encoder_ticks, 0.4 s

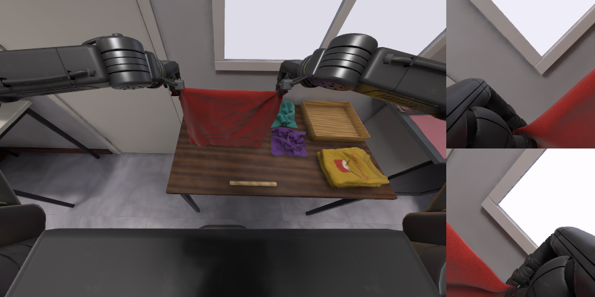R joints 97 60 -86 129 53 -71 66, 513 -169 1173, 25 4 -97, 96 15 26, 0, tips 10 29 105, 17 40 105, 2 39 106, -10 38 102, -23 40 92. L joints 108 53 -99 129 52 -71 78, 512 135 1172, 25 -3 -97, -96 12 -25, 0, tips 12 -33 105, 15 -44 106, 4 -38 105, -10 -38 102, -23 -40 92. Torso joints 802. Base. Head 0 58. Camera 123 -1 1458, 53 0 -85, 0 -100 0
3154,2735,1069,3516,2647,1241,2804,0,10,29,105,17,40,105,2,39,106,-10,38,102,-23,40,92,3282,2650,924,3513,2640,1235,2930,0,12,-33,105,15,-44,106,4,-38,105,-10,-38,102,-23,-40,92,802,0,0,2048,2049,2707

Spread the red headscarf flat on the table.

3144,2736,1063,3517,2633,1247,2809,0,15,52,96,16,28,99,4,32,102,-10,38,102,-23,41,92,3272,2649,918,3514,2626,1238,2938,0,15,-53,96,16,-30,101,4,-33,102,-10,-38,102,-23,-40,92,785,0,0,2048,2050,2706
